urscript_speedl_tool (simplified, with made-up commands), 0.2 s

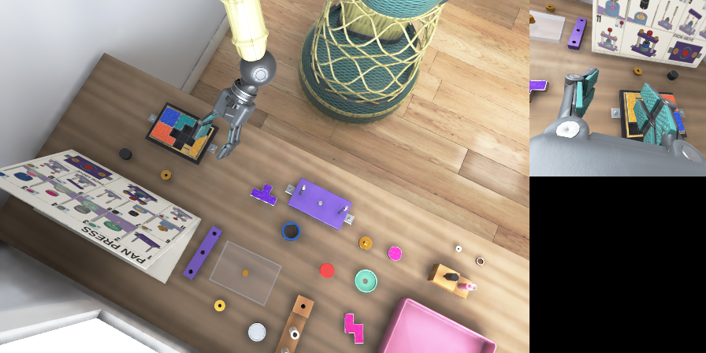R -133 1029 323, -51 62 -60, -76 -1 65, 69. Camera 1933, 0 98 22, 100 0 0

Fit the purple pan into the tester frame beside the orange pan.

speedl(in_tool([0.001, -0.075, 0.002, 0.58, 0.00, -0.48]), a=5)
rq_move(98)
